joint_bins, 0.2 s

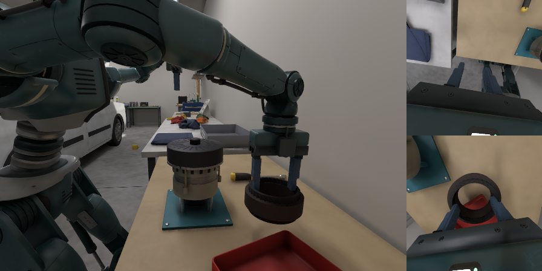R joints 95 32 -109 66 -79 76 -56, 581 -238 136, -1 1 -100, 100 -4 -1, 71. L joints 114 71 -83 113 -70 114 43, 360 331 366, 0 0 -100, -7 -100 0, 45. Torso joints 400. Base. Camera 380 -631 327, 11 98 -19, 99 -11 0

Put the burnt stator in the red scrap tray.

129 153 127 137 125 127 126 180 128 128 128 128 128 128 128 104 128 128 128 128
